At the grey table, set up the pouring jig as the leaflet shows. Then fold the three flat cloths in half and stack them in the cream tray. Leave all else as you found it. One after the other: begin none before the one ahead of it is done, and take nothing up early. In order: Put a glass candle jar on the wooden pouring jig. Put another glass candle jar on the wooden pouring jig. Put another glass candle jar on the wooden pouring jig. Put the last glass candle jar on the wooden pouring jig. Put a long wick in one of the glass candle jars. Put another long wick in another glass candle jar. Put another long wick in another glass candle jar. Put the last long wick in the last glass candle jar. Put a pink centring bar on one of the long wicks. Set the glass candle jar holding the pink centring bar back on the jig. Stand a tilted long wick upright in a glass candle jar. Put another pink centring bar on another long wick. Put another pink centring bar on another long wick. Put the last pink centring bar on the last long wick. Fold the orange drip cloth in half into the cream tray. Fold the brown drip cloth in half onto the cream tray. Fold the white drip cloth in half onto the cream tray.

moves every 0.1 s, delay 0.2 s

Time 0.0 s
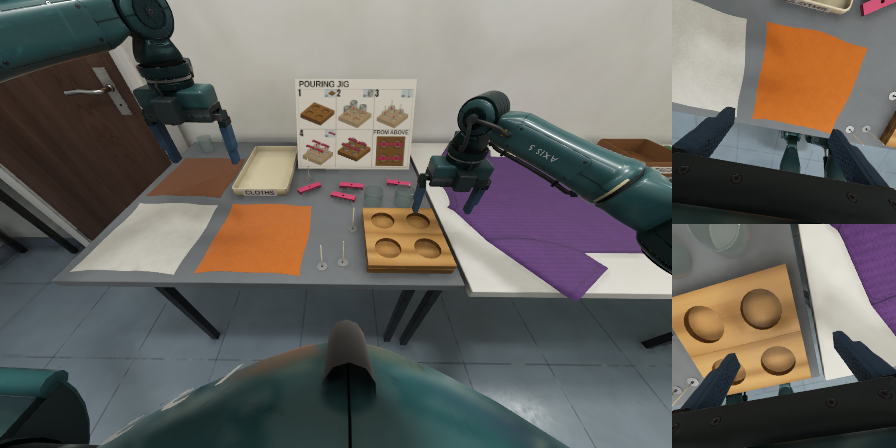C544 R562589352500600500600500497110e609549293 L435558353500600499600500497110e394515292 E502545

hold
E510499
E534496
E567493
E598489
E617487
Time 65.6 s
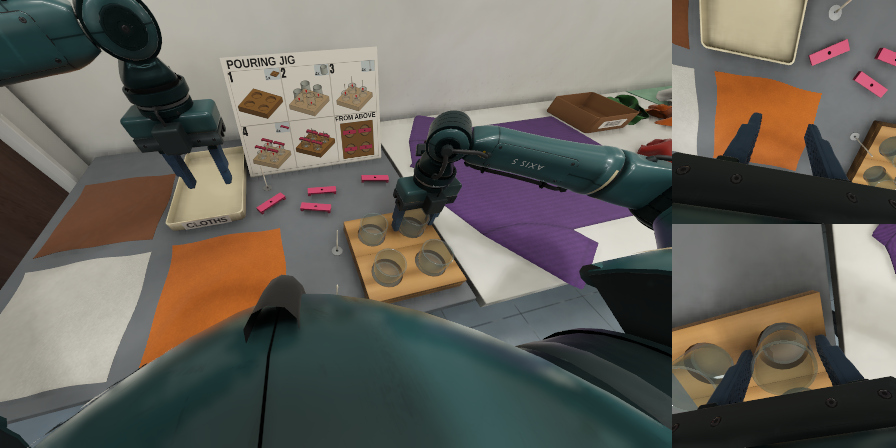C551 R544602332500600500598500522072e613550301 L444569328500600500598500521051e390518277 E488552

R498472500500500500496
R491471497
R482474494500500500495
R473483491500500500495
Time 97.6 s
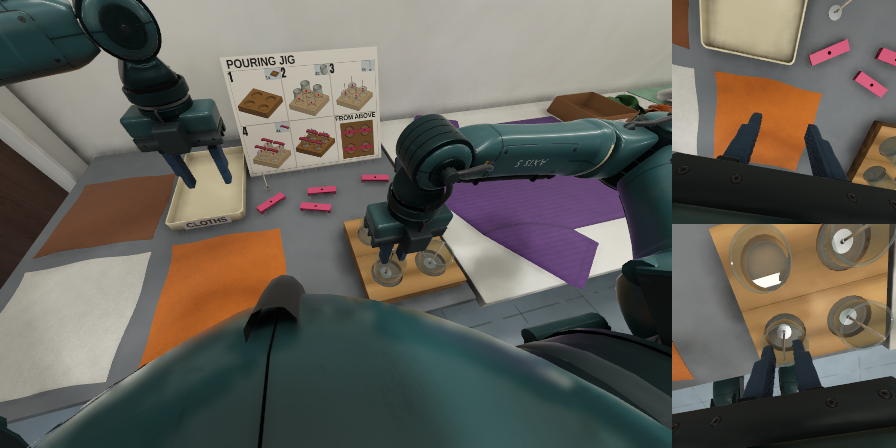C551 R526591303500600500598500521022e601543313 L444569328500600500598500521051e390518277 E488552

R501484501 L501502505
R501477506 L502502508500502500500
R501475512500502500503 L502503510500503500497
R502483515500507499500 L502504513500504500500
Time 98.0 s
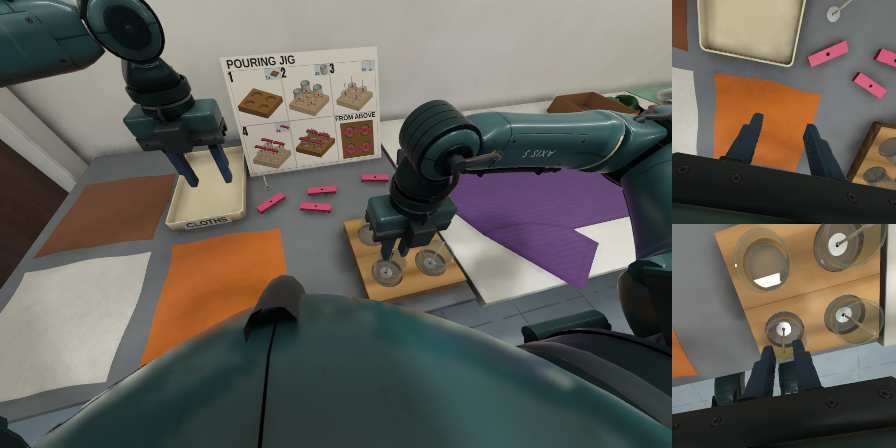C551 R527585304500600500598500521022e601540313 L444569330500600500598500519048e391519278 E488552

R503494517500513499505 L502505514500504500500
R504500522500516500500 L503504514500504500500
R504501528500517500500 L503504513500504500496
R504501530500517500500 L502504514500504500500
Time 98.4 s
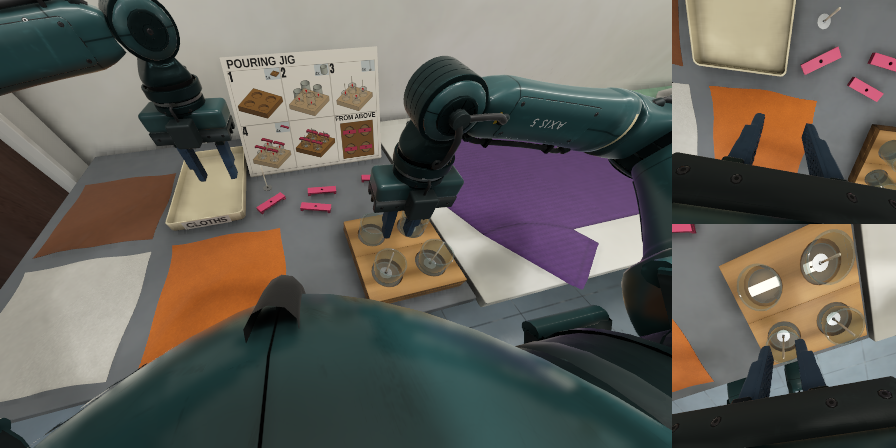C551 R528580312500600500600500505027e602538312 L445571336500600500599500513045e394520282 E488552

R504501531500517500505 L502505514501504500500
R505500531500517500500 L502504514501504500500
R505500530500517500503 L503504514500504500496
R504500530501517500500 L503504514500504500500
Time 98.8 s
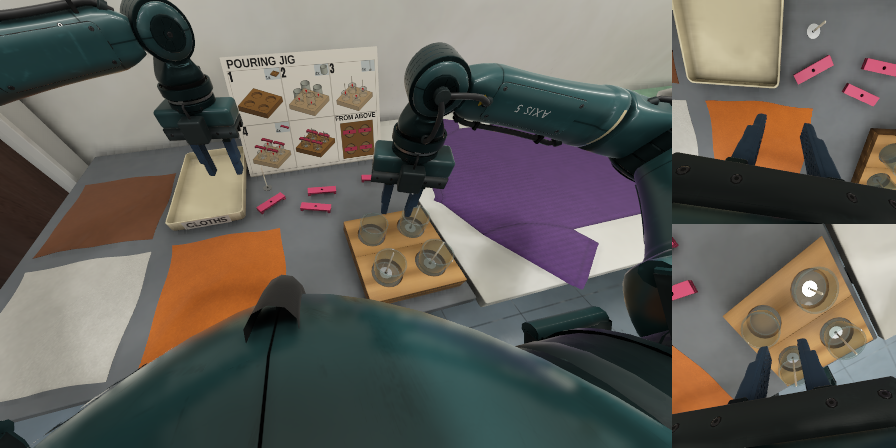C551 R530580325500600499598499479032e603538312 L446573342500600500600500507041e398522285 E488552

R504501531501517500500e496497503 L503504514500505500497
R504500531501517500500e496496503 L502504514500505500500
R504500530500517500505 L502504514500504500500
R504501528500516500500 L502504514501504500500
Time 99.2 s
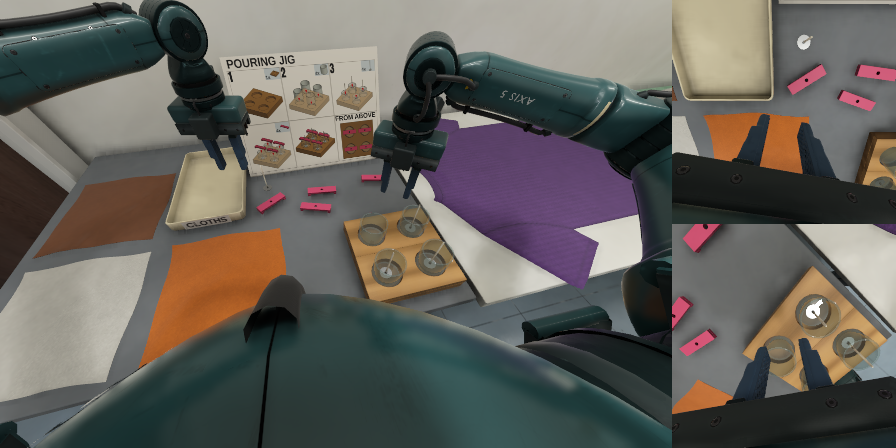C551 R531580338500600500589500454035e601538313 L447575348500600499600500500034e402523289 E488552

R504502527501516500500 L502505513501504500496
R502503526501517500500 L503505513500504500500
R500504525500517500500 L502504513500504500500
R499506524500516500500 L502504514
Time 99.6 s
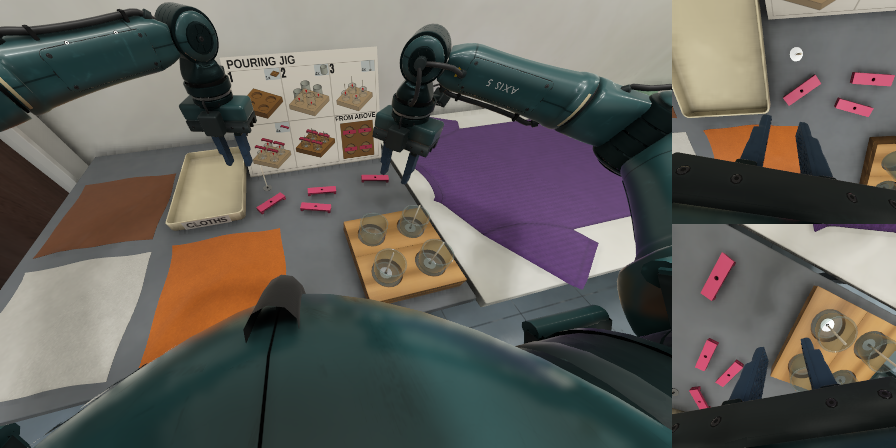C551 R532581350500600499575500433040e598538315 L448577354500600500600500494030e407525292 E488552

R498506522501517500500 L502505514
R498506521501517500500 L503505513
R498506522500517500500 L502505513500501500497
R498506522500517500500 L502505514
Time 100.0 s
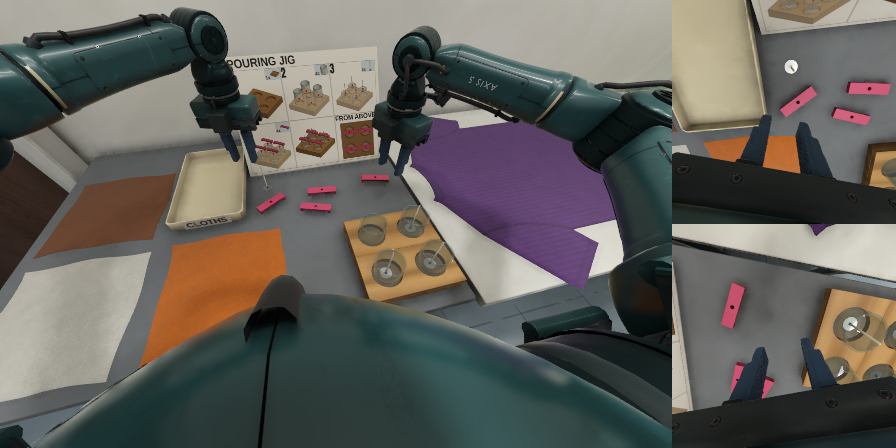C551 R531584360500600499555500417040e593539318 L449579360500600500600500492030e412526295 E488552

R498506521501516500500 L502506514
R498506521501516500500 L502506513
R498507521500517500500 L502506513
R498507521500517500500 L502506513
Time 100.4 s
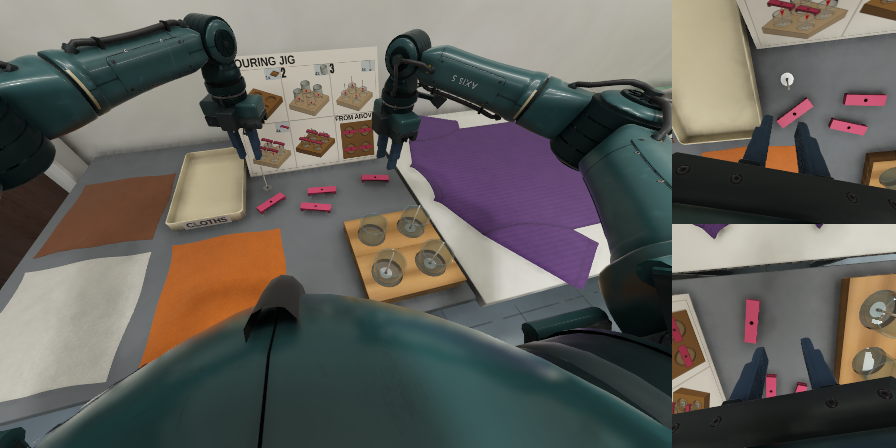C551 R531587370500600499532500405040e587540321 L450581366501600499600499491027e419529298 E488552

R498506519501516500500 L502507513
R498506516501516500500 L502509510
R499508513500514499500 L501511508
R499515511500508499500 L500511505
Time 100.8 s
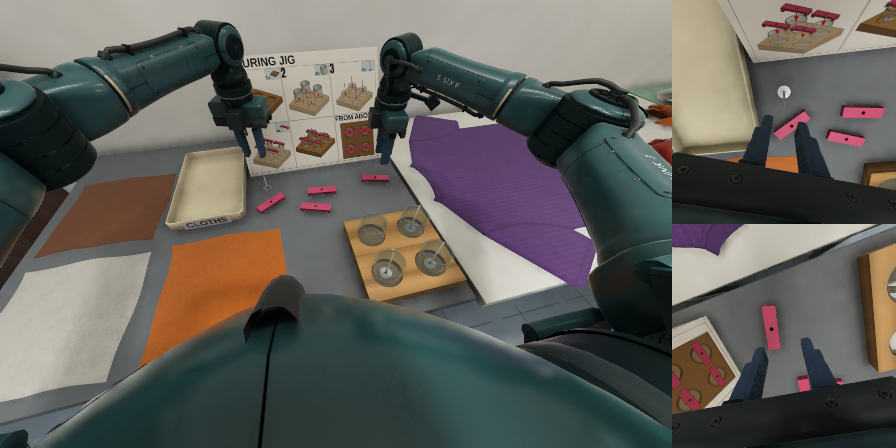C551 R529589378499600499508500400040e581541323 L451585371501600499600499491027e426531301 E488552

R499522509 L500510502
R500522505 L500508500
R500517501 L500505500e499499499
R500509500 L500502500
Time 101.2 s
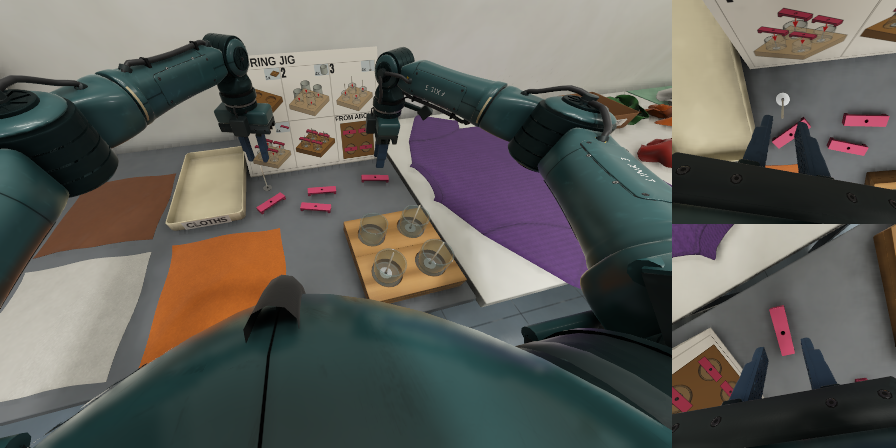C551 R529597382500600499500499400040e577544324 L451589372500600500600500491027e428534301 E488552

hold
hold
L500503500500500500497
L500506500500500501495
L500510500
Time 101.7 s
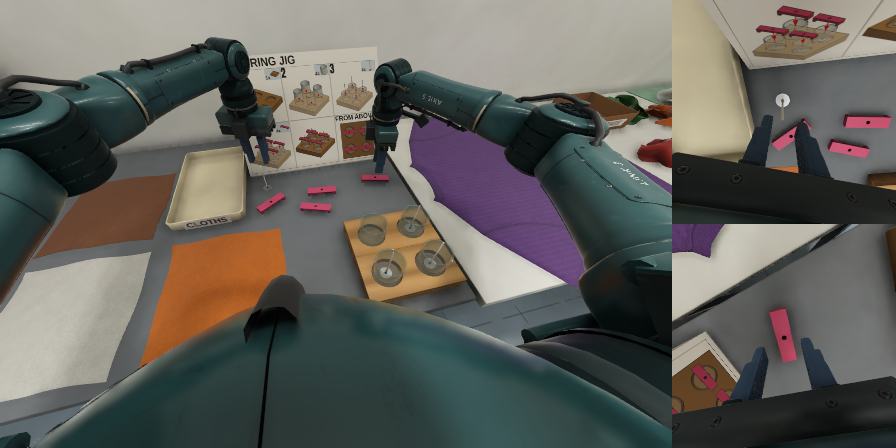C551 R529600382500600499501499400040e577545324 L451590373500600500600500491027e428533301 E488552

L500511500
L499511500
L499511500
L499509500
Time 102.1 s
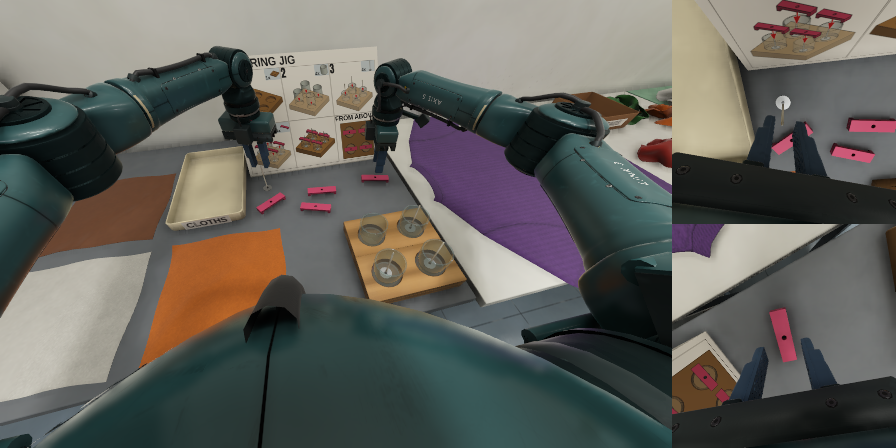C551 R529600382500600499501499400040e577545324 L450594373499600500600500491022e428536301 E488552

L500506500501499500497
hold
L500501500500500500500
hold
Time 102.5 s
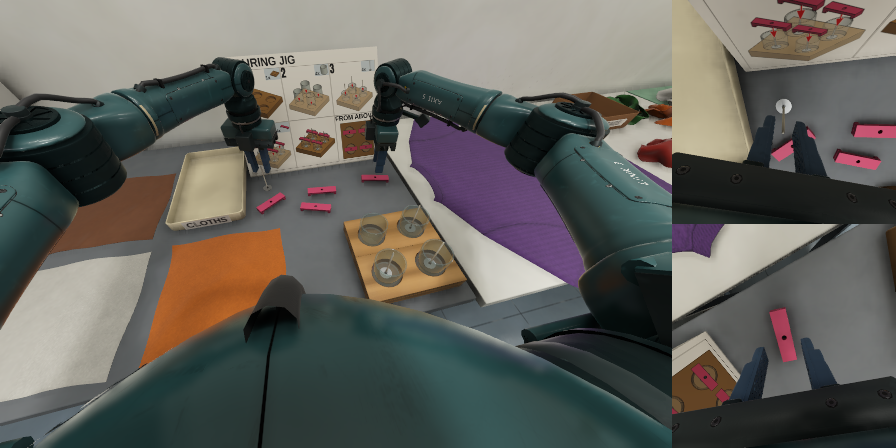C551 R529600382500600499501499400040e577545324 L450597372499600500600501492019e427537301 E488552

L500500500
hold
hold
L500500500500500500497
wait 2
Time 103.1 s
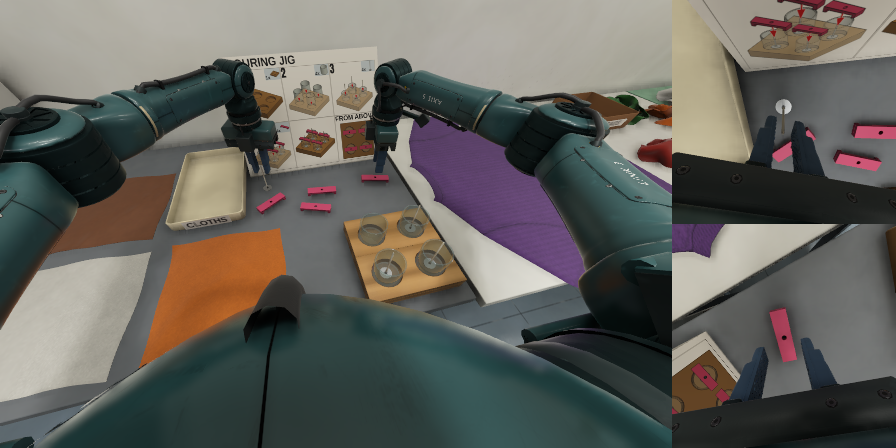C551 R529600382500600499501499400040e577545324 L450597373500600500600500492019e428537301 E488552

L500500500500500500497
hold
L500500500500500500497
hold
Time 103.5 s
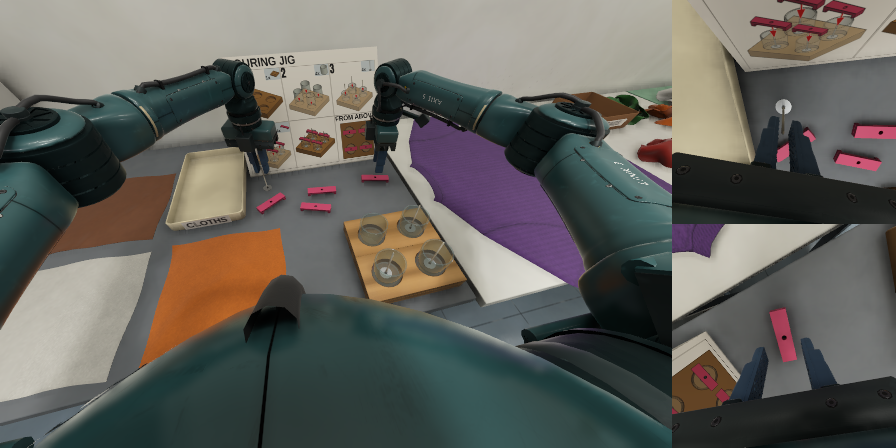C551 R529600382500600499501499400040e577545324 L450597373500600500600500492013e428537301 E488552

L500500500500500500497
hold
L500500500500500500497
hold
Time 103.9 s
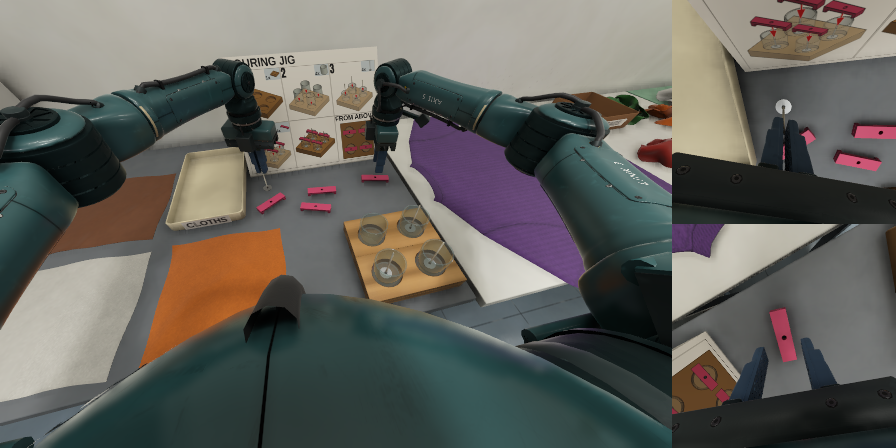C551 R529600382500600499501499400040e577545324 L450597373500600500600500492005e428537301 E488552

hold
hold
hold
L500493500500500500507
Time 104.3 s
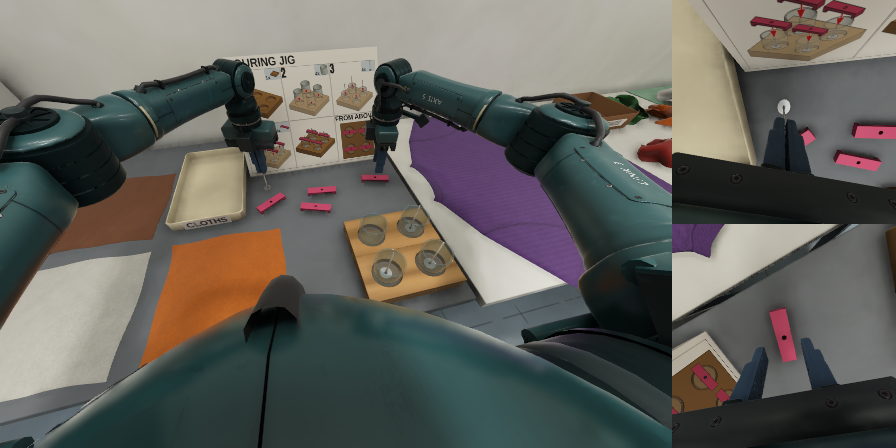C551 R529600382500600499501499400040e577545324 L450597373500600500600500492002e428537301 E488552

L500485500
L500477500
L500472500
L499467500
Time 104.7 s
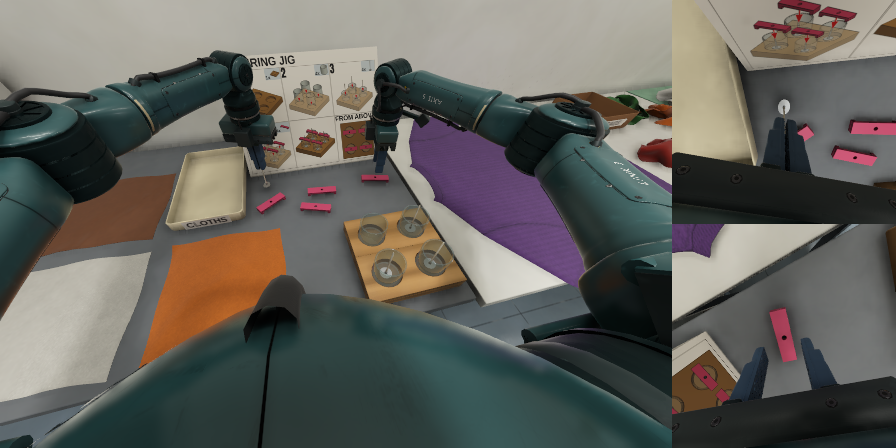C551 R529600382500600499501499400040e577545324 L450592373500600500600500492002e427534301 E488552

L501463499
L507466495e502479498
L514471491500502500500
L521483485500505500500
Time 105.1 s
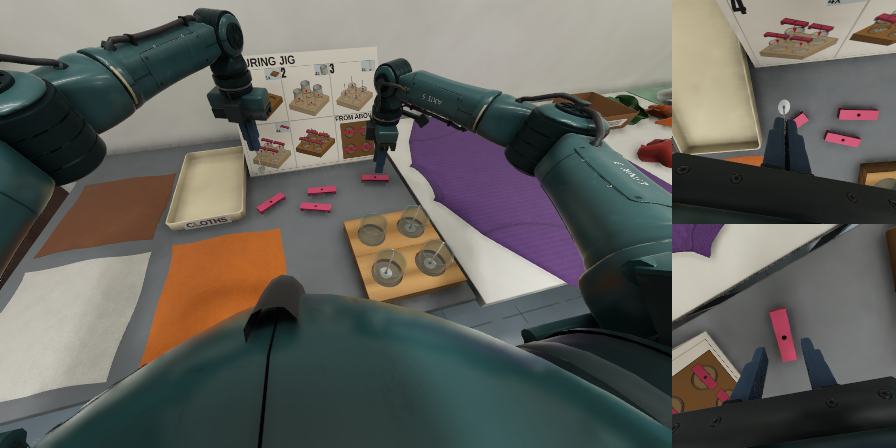C551 R529600382500600499501499400040e577545324 L452577372500600500600500492002e428526301 E488552

L528494481499507500500
L532500479499507500500
L533501478500507500500
L532500478500507499500
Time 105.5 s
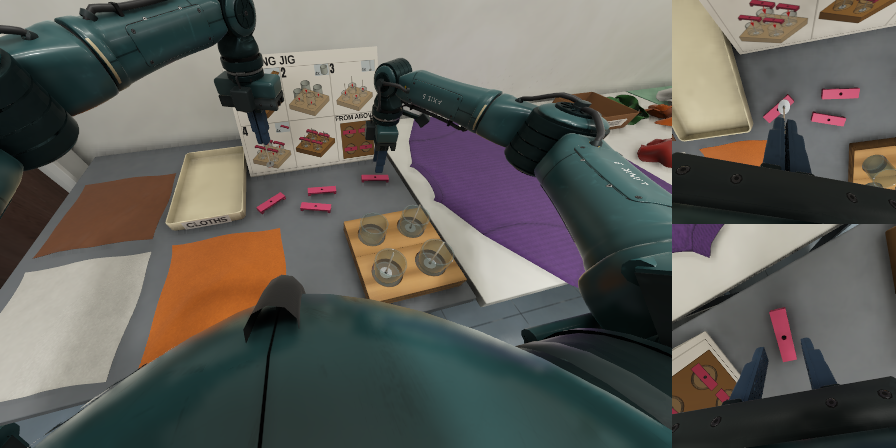C551 R529600382500600499501499400040e577545324 L463572364499600500599501483002e426523300 E488552

L532500478500506499500e503495500
L532501478499506500500
L532500478499507500500
L532499479500507500500
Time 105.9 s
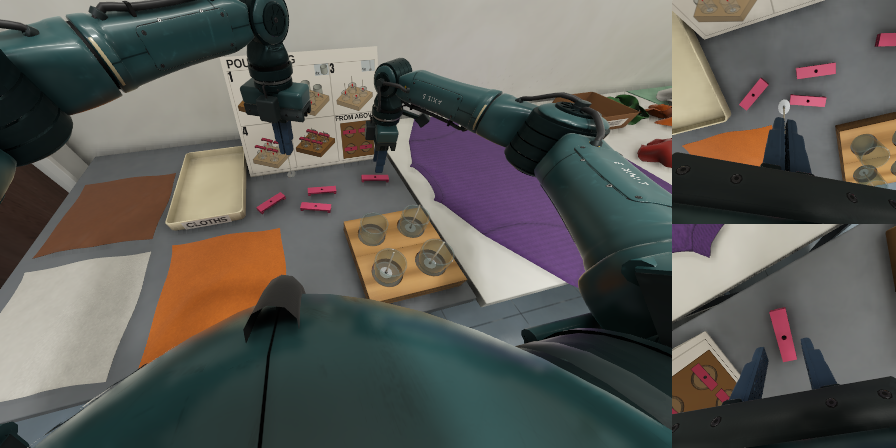C551 R529599382500600499501499400040e577545324 L477572355499600500596501473002e427521299 E488552

L531500479500506500500
L532501478500506499500
L532500478500507499500
L532500478499507500500e516496501
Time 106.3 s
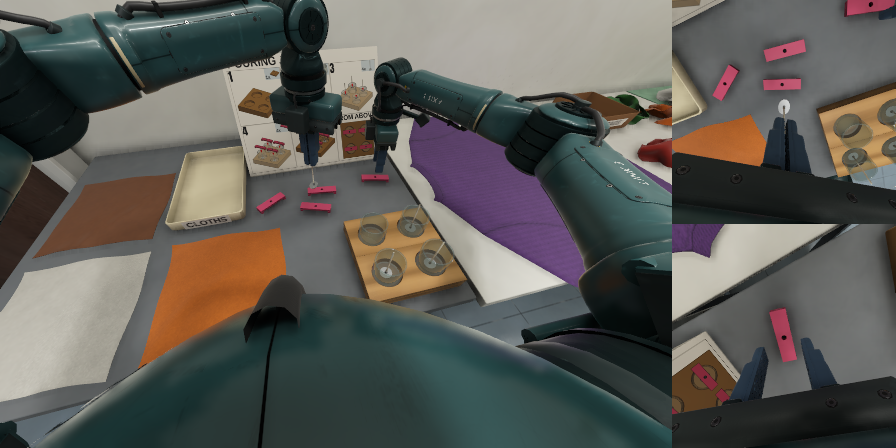C551 R529599382500600499501499400040e577545324 L491572346500600500593500464002e432521300 E488552

L532500478499507500500
L532500478500506500500
L531500479500506500500
L531500479500507499500
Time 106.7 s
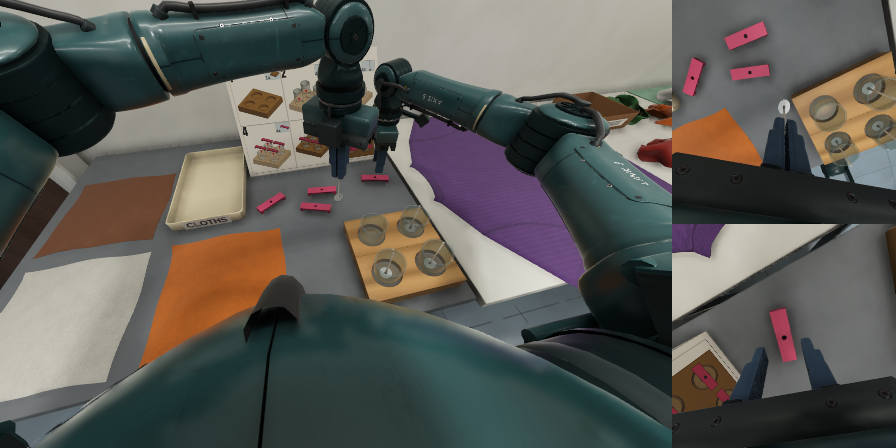C551 R529600382500600499501499400040e577545324 L505572336500600500589500455002e440520301 E488552

L530502479500508499500
L526511482500506500500
L519519487500503500500
L510524493e509509502
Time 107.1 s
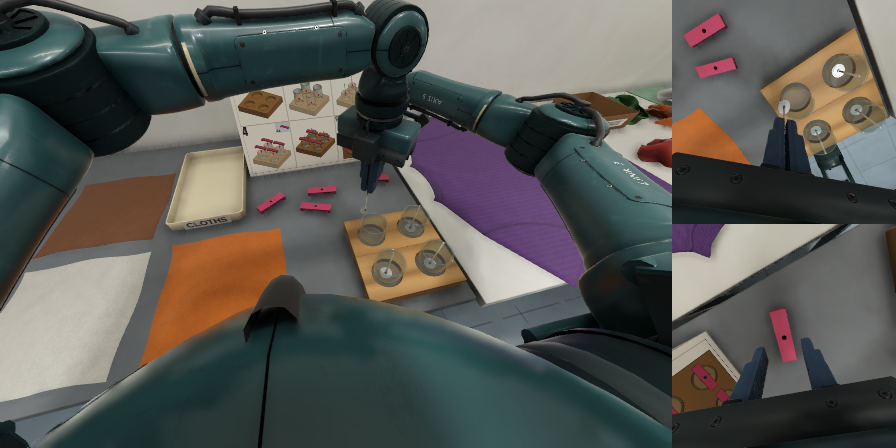C551 R529600382500600499501499400040e577545324 L518574328500600500584500446002e448521301 E488552

L503524498e503509502
L500520500e501509502
L500515500e499507501
L500508500
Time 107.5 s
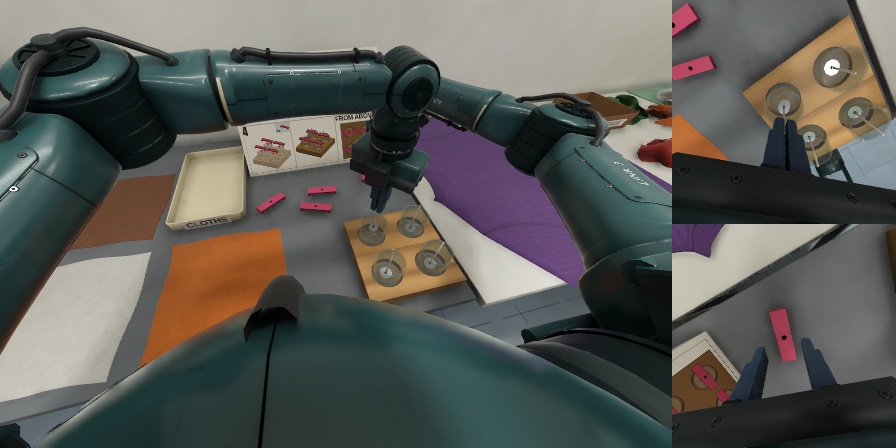C551 R529600382500600499501499400040e577545324 L521584326500600500584500445002e450525302 E488552

hold
hold
hold
L500502501
L500504502
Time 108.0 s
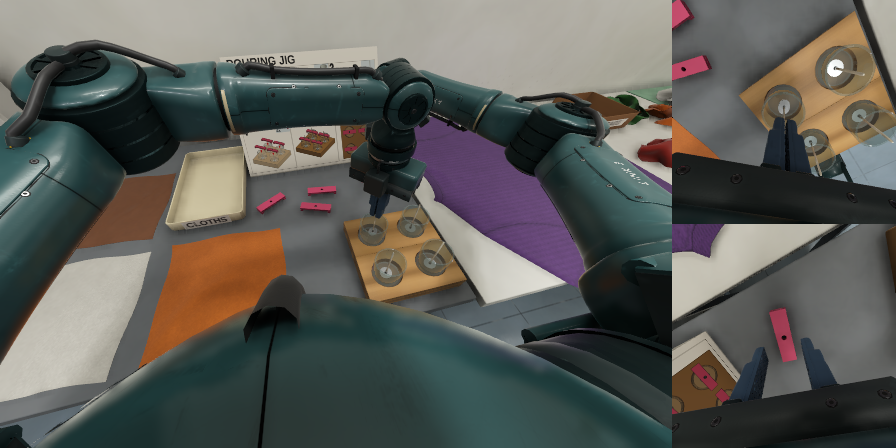C551 R529600382500600499501499400040e577545324 L521586326500600500584500445002e450526302 E488552

L500505502
L500506501
L500506500
L500505500
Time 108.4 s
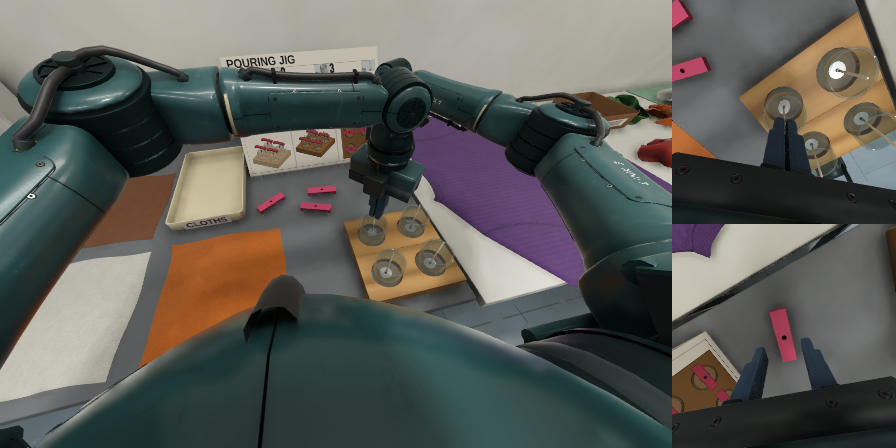C551 R529600382500600499501499400040e577545324 L521588327500600500584500445002e450527302 E488552

L500503500
L500503500
hold
L500502500
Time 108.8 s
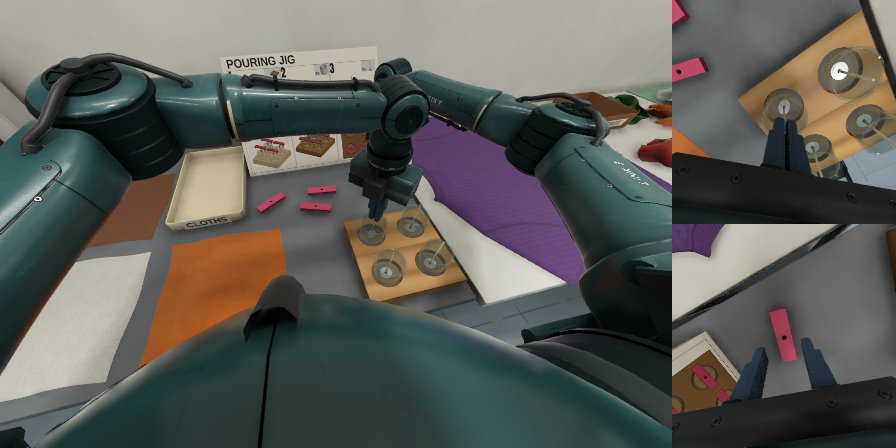C551 R529600382500600499501499400040e577545324 L521590327500600500584500445002e450528302 E488552

L500502500
L500502500
hold
L500501500
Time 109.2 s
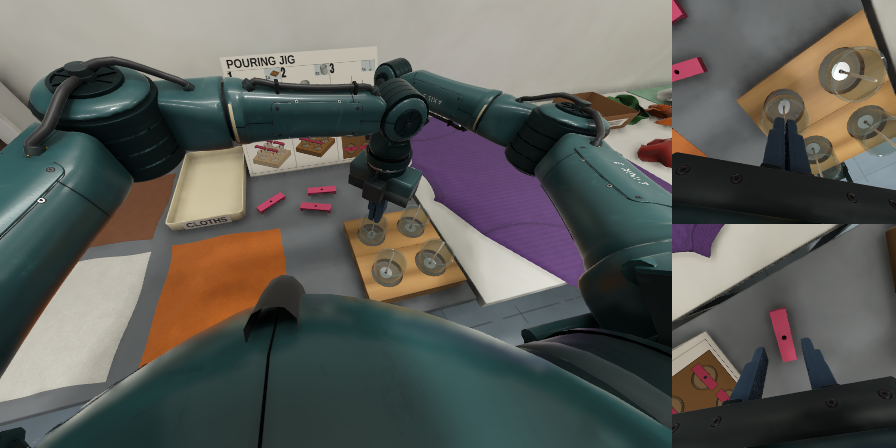C551 R529600382500600499501499400040e577545324 L521591327500600500584500445002e450529302 E488552

L500502500
L500503500
L500500500
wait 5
L500500500500500500520
hold
hold
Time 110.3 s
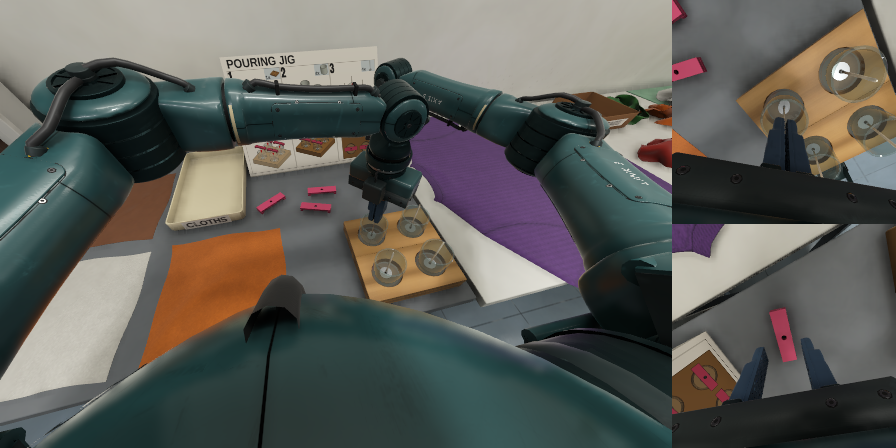C551 R529600382500600499501499400040e577545324 L521591327500600500584500445003e450529303 E488552

hold
hold
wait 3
R500501500 L500493500
R500502500 L499484500
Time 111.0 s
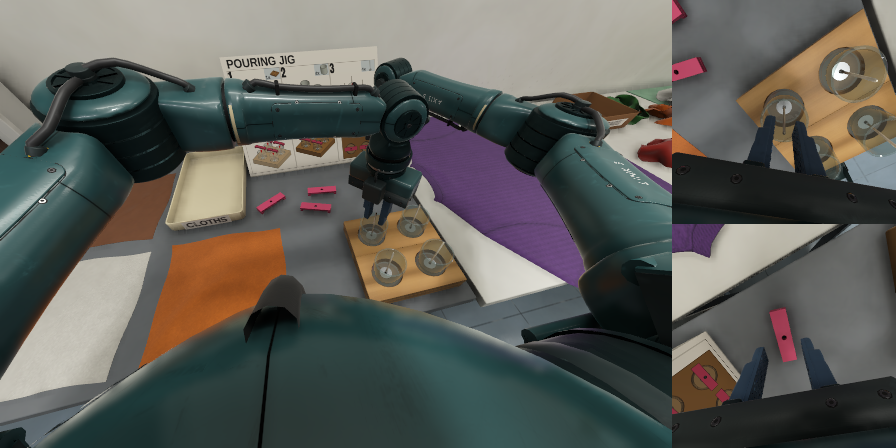C551 R529600382500600499501499400040e577545324 L521591327500600500584500445022e450529303 E488552

R500503500 L495477499
R500503500 L488475497499500501503
R499504500 L476481495499495501500
R499504500 L466491493500490500503
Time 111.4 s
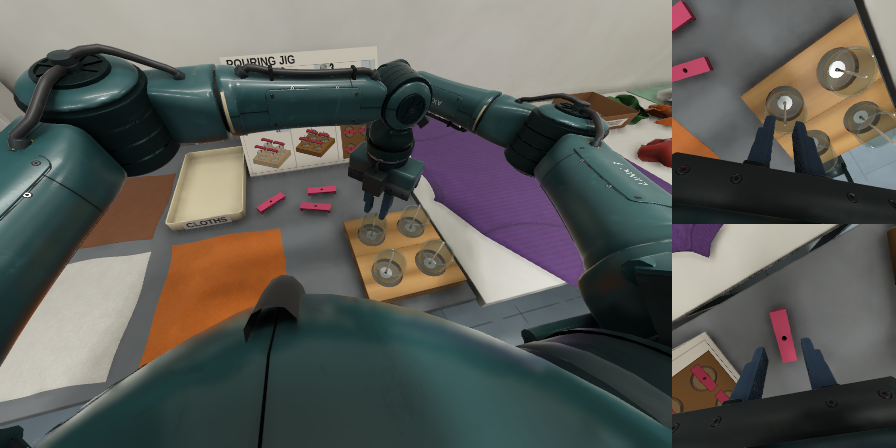C551 R529600382500600499501499400040e577545324 L519583326500600500584500445022e448524302 E488552

R499505499 L460496493500489499500e459492496
R500504499 L457497492499489500500
R500504500 L457497491499489501500
R500504500 L457497491500489500504
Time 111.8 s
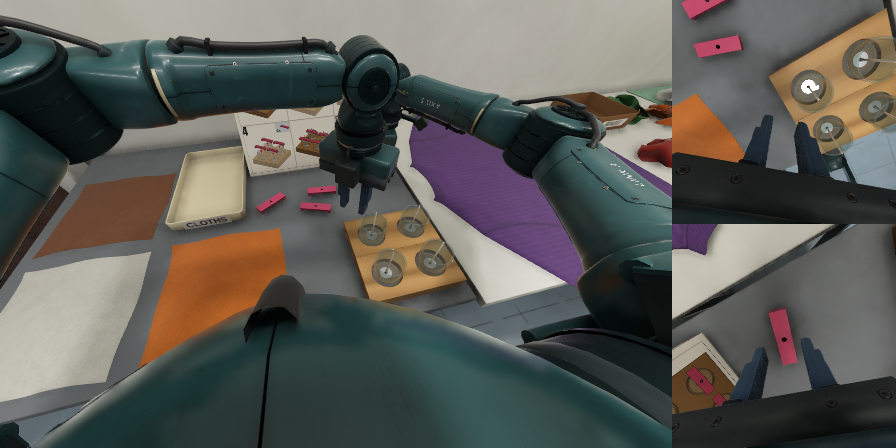C551 R529603382500600499501499400040e577546324 L504579323500600500590500457027e431521300 E488552

R500505500 L457497492500490500500
R500504500 L456497492500491500500
R499504500 L457498491499491501500e462496481
R499505500501500500497 L457498491499491501500
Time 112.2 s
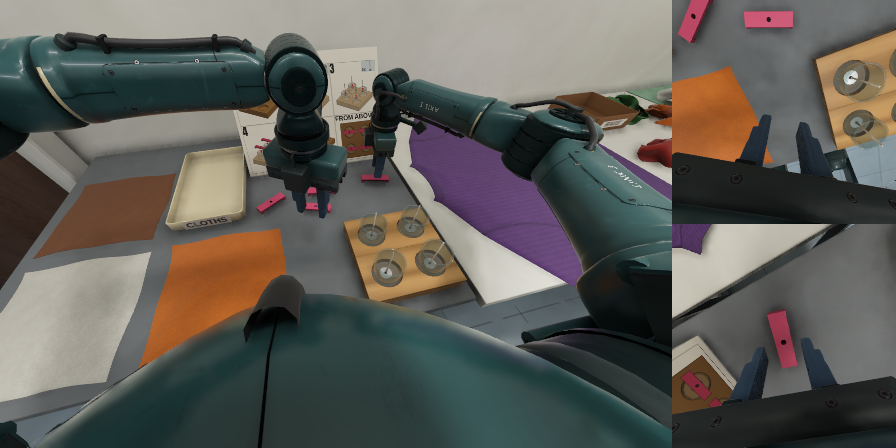C551 R529604382500600499501499400040e577547324 L485578319500600500596500472031e412521294 E488552

R500505500 L457498491499491500500
R501505500 L456499491500491500504
R500504500 L456499491500491501500
R500504500 L457498492500491501500
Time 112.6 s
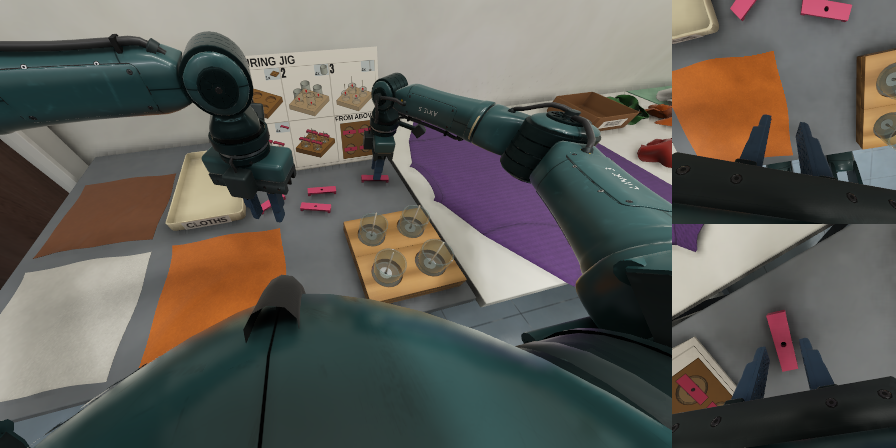C551 R529606382500600500501500400037e577548323 L466577315501600500599499485032e395521283 E488552

R500504500 L457498492500491500500e470501467
R500504500 L456499491499492500500
R500504500 L457499491499492500500
R500505500 L457498491500491501504
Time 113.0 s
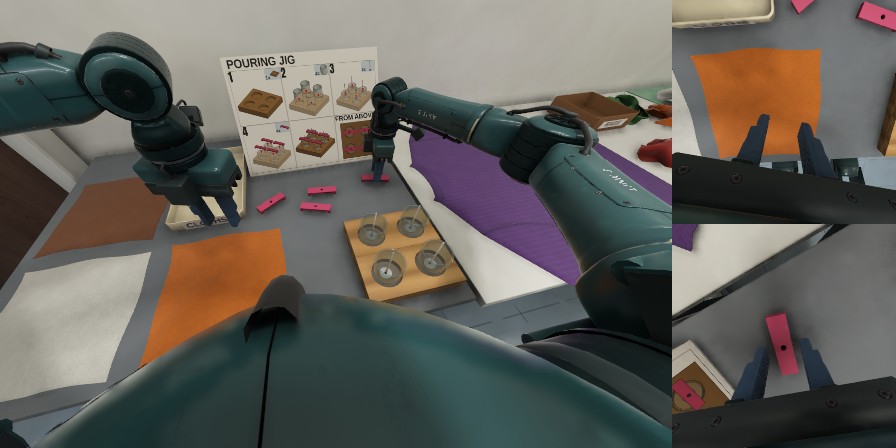C551 R529608382500600500501500400037e577549323 L447576311501600500600499499035e382522269 E488552

R500505500 L457498491500491501500
R500504500 L457498492500491500500
R500504500 L462499493500492500500
R500503500 L469499494499494501500
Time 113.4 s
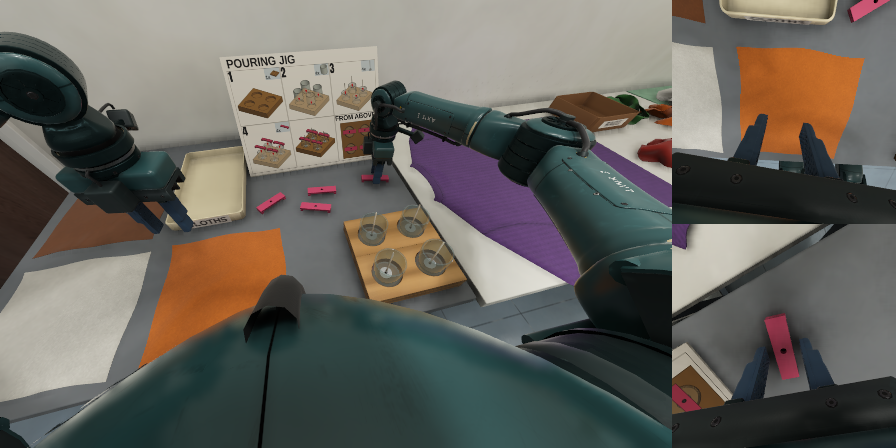C551 R529610382500600500501500400037e577550323 L428575306500600500599500512039e373526253 E488552

R500503500 L478499495499496501500
L484499497500497500500
L492500499
hold
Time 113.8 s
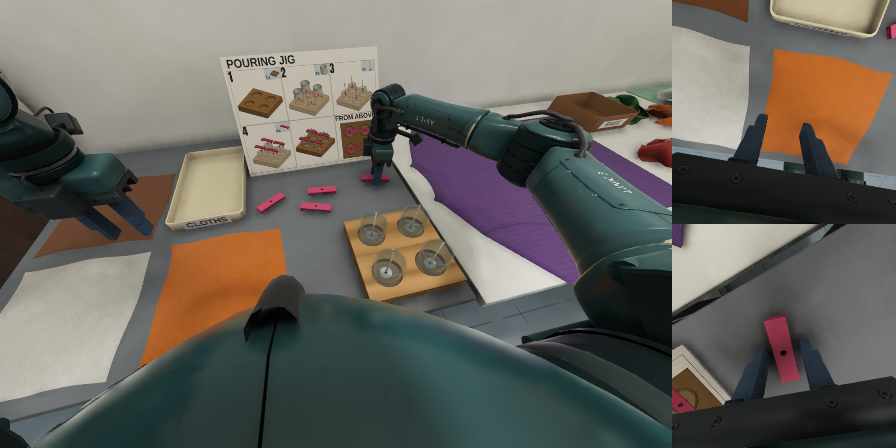C551 R529611382500600500501500400037e577550323 L416575304500600499598500520039e370528245 E488552

L500500500500500501500
hold
R500500500500501500494
hold
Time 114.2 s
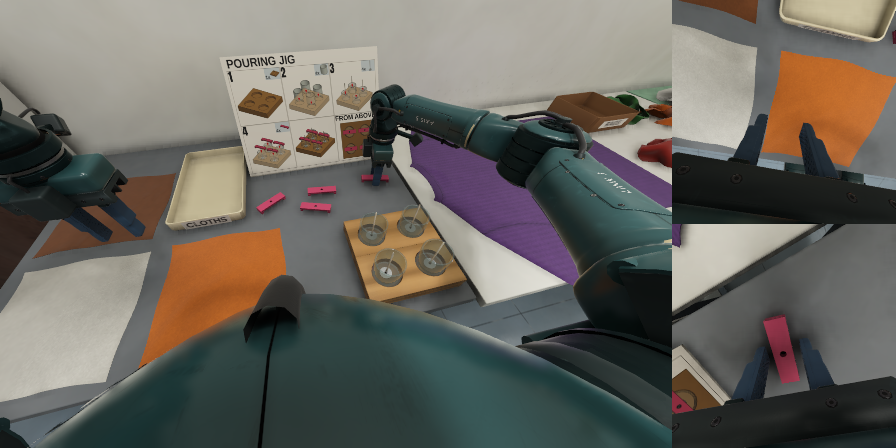C551 R529611382500600500501500400037e577550323 L415575303500600500598500521039e370528244 E488552

R500500500500500500494
hold
R500500500500500500494
hold
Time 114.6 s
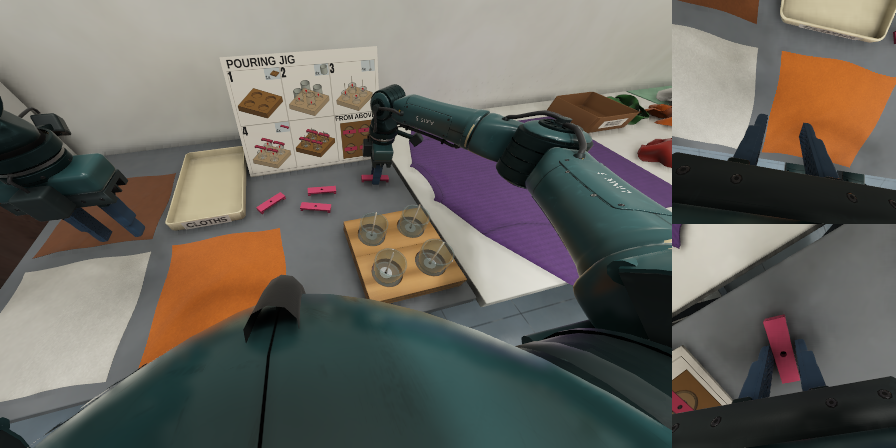C551 R529611382500600500500500400026e577550323 L415575303500600500598500521039e370528244 E488552

R500500500500500500494
hold
R500500500500500500494
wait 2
R500493499
R500485498
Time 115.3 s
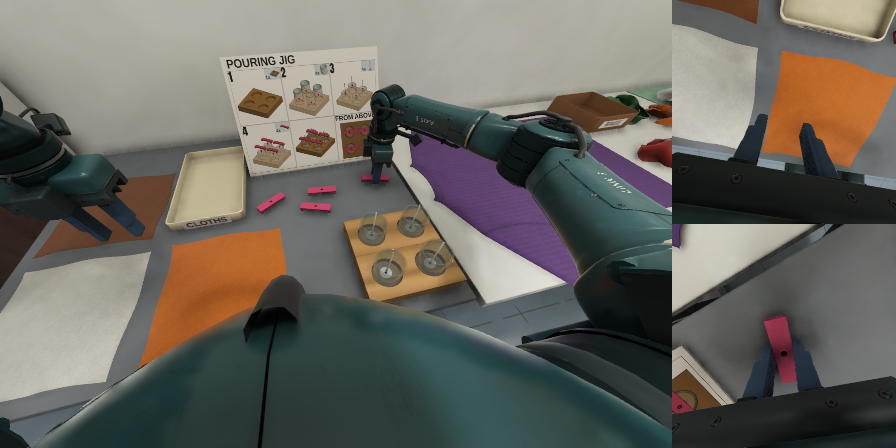C551 R529611382500600500500500400022e577550323 L415575303500600500598500521039e370528245 E488552

R500476498
R501470496
R502464492
R504463487499499500500
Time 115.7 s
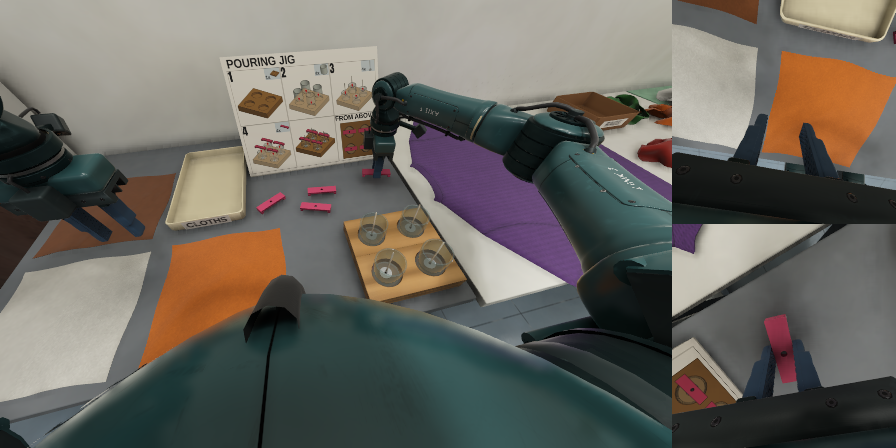C551 R529602380500600501500501400022e579546323 L415575303500600500598500521039e370528244 E488552

R507467480499495500500
R510474473499492500500
R512481466499490500500
R513486463499490500500
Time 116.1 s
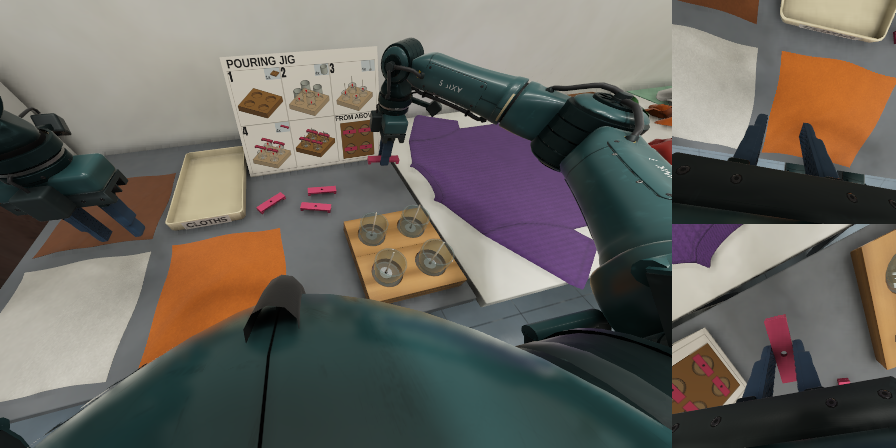C551 R532588372500600500507500400022e587540321 L415575303500600500598500521039e370528244 E488552

R513490462499490500500
R512492461499491500500
R512495460499493500500
R511497460
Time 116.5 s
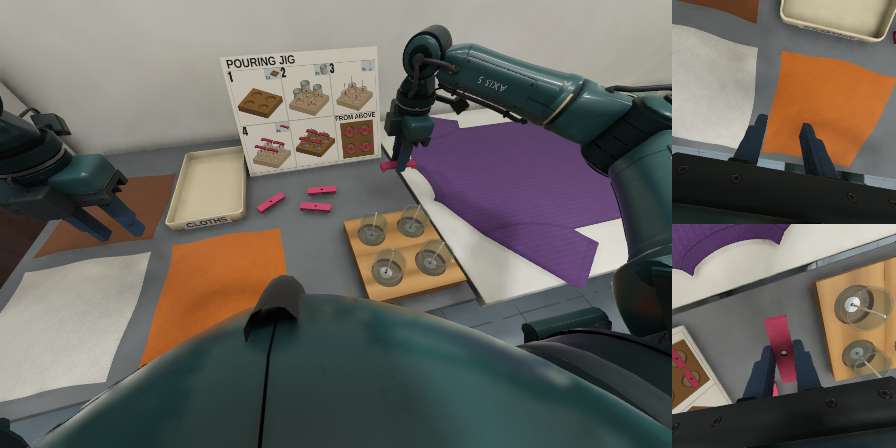C551 R538582356500600500521500402022e600539314 L415575303500600500598500521039e370528244 E488552

R510499459499499500500
R510500459
R510501459
R509501460
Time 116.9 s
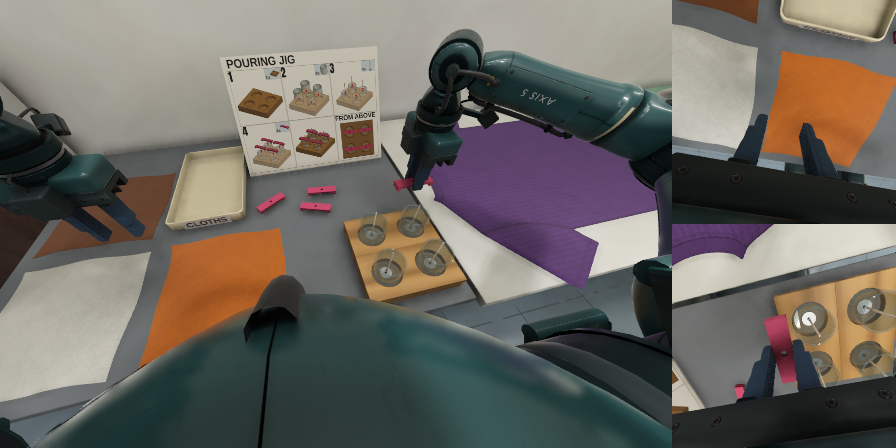C551 R543581338500600501524500403022e610539306 L415575303500600500598500521039e370528244 E488552

R508501465
R506501471
R505501478
R503501485
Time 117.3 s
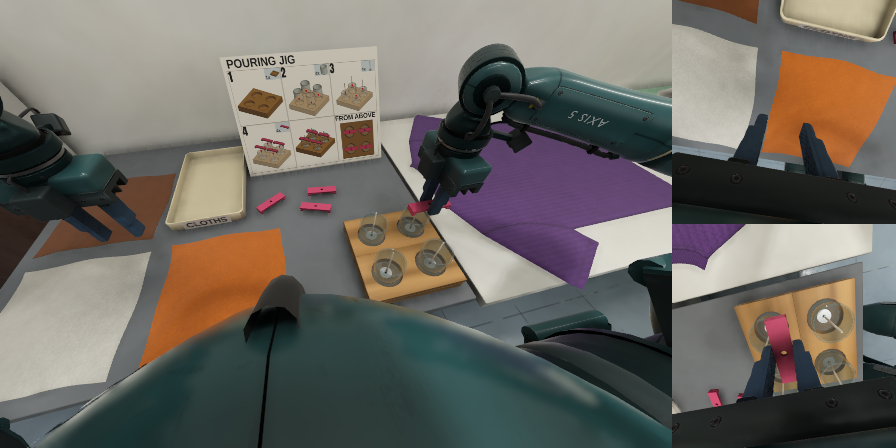C551 R547582323500600500524500403022e617539298 L415575303500600500598500521039e370528245 E488552

R501500492
hold
R500500500
hold
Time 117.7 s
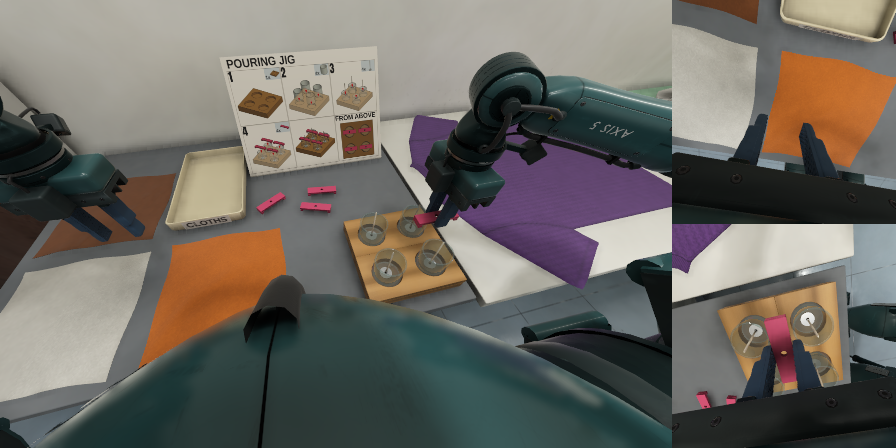C551 R548582319500600500524500403022e619539296 L415575303500600500598500521039e370528244 E488552

hold
R501501498
R501501495
R502501491
R502501488500500501500
R503502486
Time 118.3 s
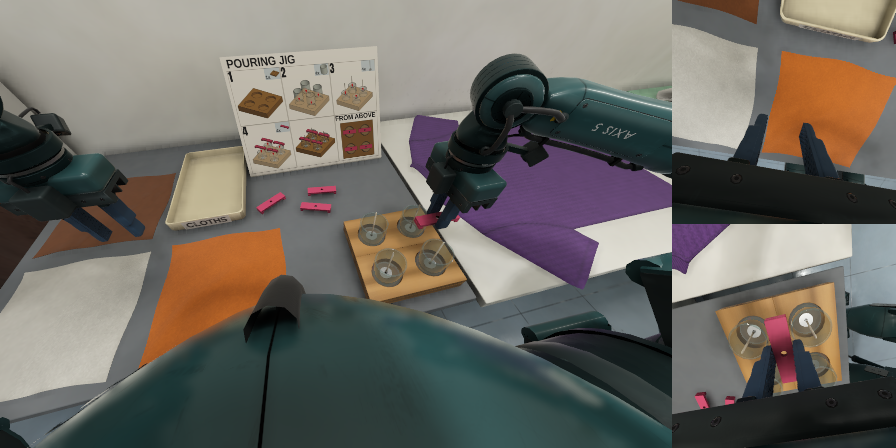C551 R548582317500600500524500403022e619539295 L415575303500600500598500521039e370528244 E488552

R503503486
R503503487
R502503490
R501503493
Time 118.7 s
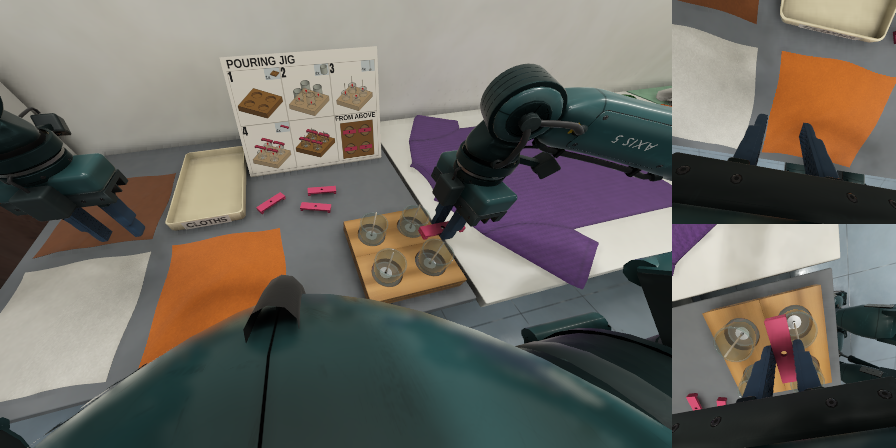C551 R549583311500600500524500403022e622539291 L415575303500600500598500521039e370528245 E488552

R501503495
hold
R501501499500499500500
hold
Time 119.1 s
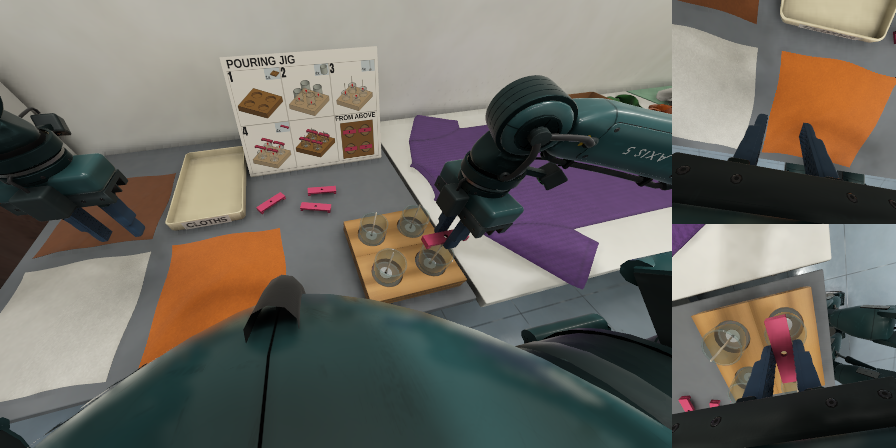C551 R550584308500600500524500403022e623539290 L415575303500600500598500521039e370528245 E488552

R500500500
hold
R499500500
R499501500e500497501
R500503500 Le500496499
